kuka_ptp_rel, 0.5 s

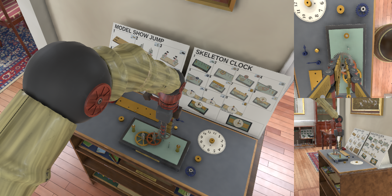R joints 8 26 32 78 0 43 83, 657 -90 130, 1 0 -100, -100 2 -1, 11. Torso joints 259. Base. Camera 200 -225 895, 58 27 -77, 44 -90 1

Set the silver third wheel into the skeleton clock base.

PTP_REL {A1 0.00, A2 0.81, A3 0.40, A4 -0.25, A5 0.00, A6 -0.95, A7 -0.01}
GRIP(7.0)
